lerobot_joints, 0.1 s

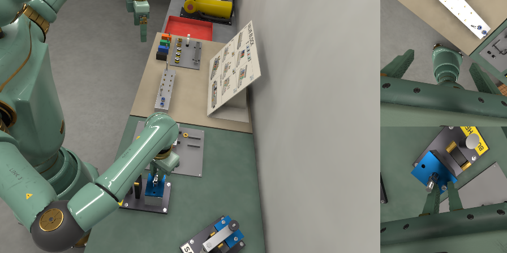R joints 98 54 -83 103 -134 123 141, 495 -289 969, -2 -6 -100, -72 69 -3, 17. L joints 137 46 -103 100 161 -124 106, 466 240 1146, 0 0 -100, 17 -98 0, 110. Torso joints 276. Base. Camera 447 -652 1653, 21 61 -76, 98 -16 13
{"right_j1.pos": 97.7, "right_j2.pos": 53.6, "right_j3.pos": -82.7, "right_j4.pos": 103.3, "right_j5.pos": -134.2, "right_j6.pos": 123.0, "right_j7.pos": 140.9, "right_grip.pos": 15, "left_j1.pos": 137.2, "left_j2.pos": 46.5, "left_j3.pos": -102.9, "left_j4.pos": 99.7, "left_j5.pos": 160.9, "left_j6.pos": -124.4, "left_j7.pos": 106.2, "left_grip.pos": 100, "t1.pos": 275.7, "forward.pos": 0.0, "left.pos": 0.0, "turn_left.pos": 0.0}

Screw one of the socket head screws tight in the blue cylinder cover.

{"right_j1.pos": 98.0, "right_j2.pos": 53.6, "right_j3.pos": -83.0, "right_j4.pos": 103.5, "right_j5.pos": -133.9, "right_j6.pos": 122.7, "right_j7.pos": 138.7, "right_grip.pos": 21, "left_j1.pos": 137.1, "left_j2.pos": 46.5, "left_j3.pos": -102.9, "left_j4.pos": 99.6, "left_j5.pos": 160.9, "left_j6.pos": -124.4, "left_j7.pos": 106.2, "left_grip.pos": 100, "t1.pos": 275.7, "forward.pos": 0.0, "left.pos": -0.1, "turn_left.pos": 0.0}
